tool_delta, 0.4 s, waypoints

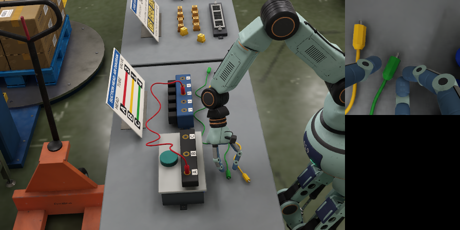R 92 1229 1103, 7 85 -53, -100 9 1, 21, tips 0 -38 147, 7 4 147, -7 4 147. Base. Camera 1266, -5 66 75, 100 7 0

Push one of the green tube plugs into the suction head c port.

R487504520500500499499t500500500i500500500m501500500 B501500500
